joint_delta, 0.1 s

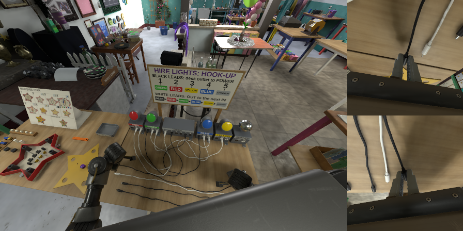R joints -18 52 -50 131 27 -96 123, 189 -380 37, 4 -36 -93, 100 7 2, 10. L joints 6 7 -9 103 -43 -107 118, 438 271 41, 13 32 -94, -93 36 0, 10. Torso joints 935. Base. Camera 126 -17 769, 65 -14 -75, -21 -98 0

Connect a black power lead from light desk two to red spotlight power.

R551491495521454455495490 L531478503496487490435490 B500500500
